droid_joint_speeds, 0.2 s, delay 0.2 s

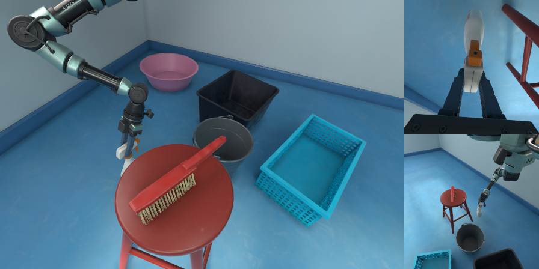R joints 130 70 -144 126 -161 83 -43, 112 -246 292, -17 -38 -91, 92 -40 0, 24. Torso joints 164. Camera 484 -605 882, -15 68 -71, 95 31 9

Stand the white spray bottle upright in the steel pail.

[-0.42, 0.02, 0.29, 0.46, 0.17, 0.47, -0.08, 1.00, -0.001]
